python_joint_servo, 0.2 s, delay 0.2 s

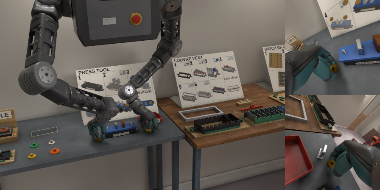R joints 39 20 -126 101 58 -81 -119, 40 -138 16, 1 -1 -100, -72 -70 0, 24, tips 15 27 124, 24 66 125, 6 66 124, -10 43 56. L joints -49 18 -46 102 -71 -65 109, 44 109 17, 0 0 -100, -88 -48 0, 24, tips 15 -27 124, 23 -67 125, 6 -65 125, -10 -43 56. Torso joints 568. Base. Camera -1248 274 737, 89 -27 -37, -30 -95 -4
right.servo_j([0.685, 0.341, -2.198, 1.769, 1.018, -1.411, -2.071])
right.gripper.move(0.024)
right.move_thumb(0.015, 0.027, 0.124)
right.move_index(0.024, 0.066, 0.125)
right.move_middle(0.006, 0.066, 0.124)
right.move_ring(-0.010, 0.043, 0.056)
left.servo_j([-0.855, 0.308, -0.811, 1.776, -1.234, -1.132, 1.910])
left.gripper.move(0.024)
left.move_thumb(0.015, -0.027, 0.124)
left.move_index(0.023, -0.067, 0.125)
left.move_middle(0.006, -0.065, 0.125)
left.move_ring(-0.010, -0.043, 0.056)
torso.move(0.568)
base.move(0.000, 0.000, 0.000)

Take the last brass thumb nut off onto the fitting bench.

right.servo_j([0.710, 0.363, -2.180, 1.847, 1.033, -1.444, -2.027])
right.gripper.move(0.061)
right.move_thumb(0.014, 0.007, 0.124)
right.move_index(0.024, 0.086, 0.125)
right.move_middle(0.006, 0.086, 0.125)
right.move_ring(-0.010, 0.041, 0.061)
left.servo_j([-0.895, 0.340, -0.817, 1.866, -1.231, -1.148, 1.856])
left.gripper.move(0.040)
left.move_thumb(0.015, -0.020, 0.124)
left.move_index(0.023, -0.074, 0.125)
left.move_middle(0.006, -0.073, 0.125)
left.move_ring(-0.010, -0.041, 0.061)
